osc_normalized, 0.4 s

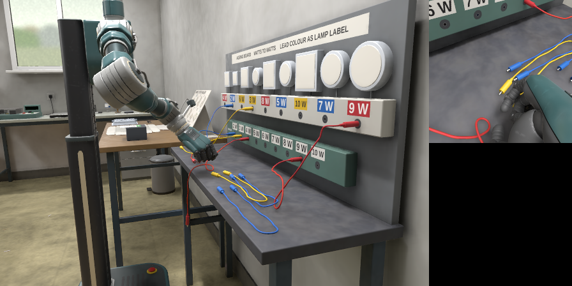R 343 -187 829, 30 41 -86, 62 -77 -15, 10, tips 17 29 106, 18 65 108, 7 44 74, -10 40 66, -21 39 60. Base. Camera 124 -1269 1085, 22 96 -18, 97 -23 -3

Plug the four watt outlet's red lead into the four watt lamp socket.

[-0.199, -0.070, -0.019, 0.042, -0.056, 0.024, 0.79, 0.000, 0.000, 0.000, 0.000, 0.000, 0.000, 0.000, 0.000, 0.000, 0.000, 0.000, 0.000, 0.000, 0.000, 0.000, 0.000, 0.000, 0.000]
